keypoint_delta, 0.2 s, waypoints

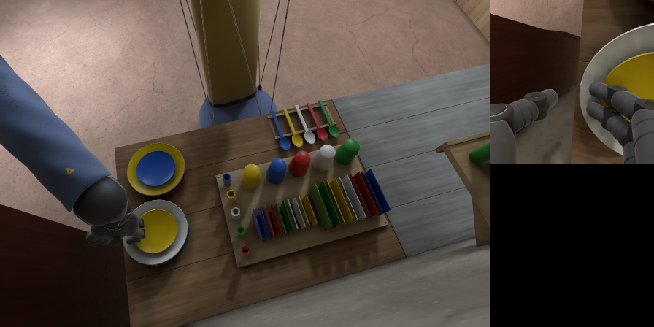R -367 829 118, -33 94 -9, 91 34 25, 40, tips 0 -31 176, 15 31 178, -15 31 178. Base. Camera 927, 1 92 39, 100 -1 0

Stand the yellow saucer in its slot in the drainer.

R500514501506502501495498497t500503499i500498500m500498500 B500500500
